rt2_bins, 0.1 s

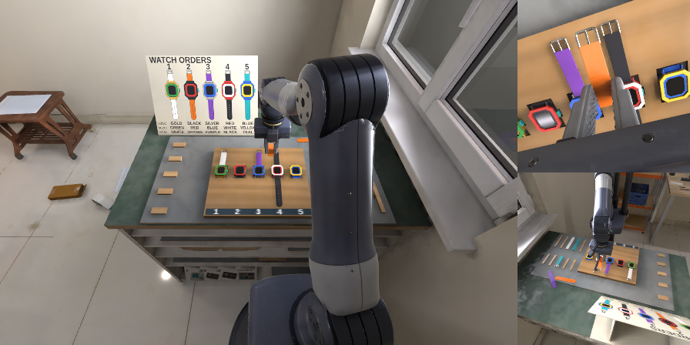R 563 112 953, 0 0 -100, 0 -100 0, 19. Base. Head 0 52. Camera 17 154 1522, 62 0 -79, 0 -100 0

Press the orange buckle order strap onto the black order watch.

0 128 148 127 128 128 128 230 128 128 128 128 128
